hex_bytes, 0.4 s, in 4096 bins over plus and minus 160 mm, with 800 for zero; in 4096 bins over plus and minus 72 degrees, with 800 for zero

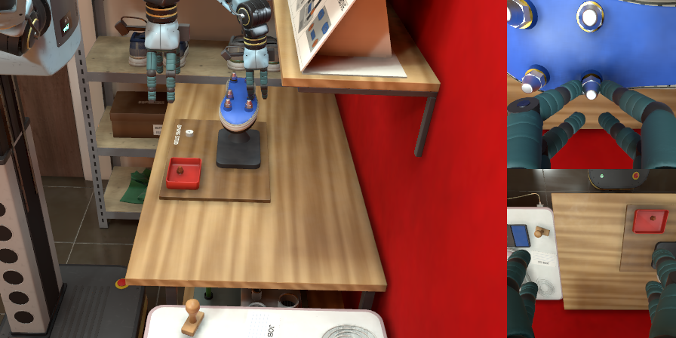R -159 521 1061, 0 100 0, -2 0 100, 112, tips 19 -66 131, 19 66 131, -19 66 131, -19 -66 131. L 44 703 1390, 10 100 -1, 2 0 100, 14, tips 19 15 132, 19 -15 132, -19 -14 131, -19 15 131. Base. Camera 940, 3 57 82, 100 -5 0

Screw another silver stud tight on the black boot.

80080080080080080000080080080080080080080080080080080080083876E7F7869809C52FFF80178D7D78008997BF80087E7C480077C7C4800800800
